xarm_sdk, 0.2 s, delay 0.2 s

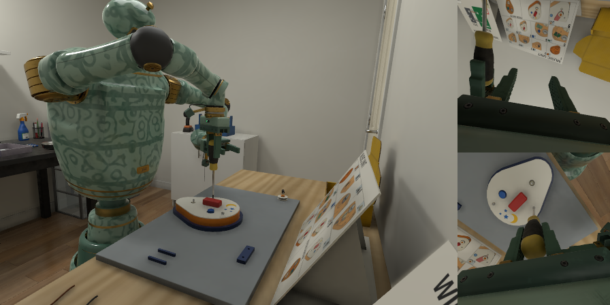R 394 67 974, 1 -1 -100, -87 50 -1, 29. L 406 170 968, 87 -49 -5, 49 87 0, 56. Base. Camera 795 -705 1150, -40 90 -19, 91 42 4
right.set_servo_cartesian([393.5, 67.0, 974.1, -179.3, -0.3, -119.8])
right.set_gripper_position(223)
left.set_servo_cartesian([406.2, 170.5, 968.2, 176.9, 86.9, 147.6])
left.set_gripper_position(436)
base.move(0.0, 0.0, 0.0)

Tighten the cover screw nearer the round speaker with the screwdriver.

right.set_servo_cartesian([392.2, 69.3, 972.7, -179.8, -0.5, -174.1])
right.set_gripper_position(146)
left.set_servo_cartesian([406.4, 170.6, 968.1, 177.3, 86.8, 147.9])
base.move(0.2, 0.2, 0.0)
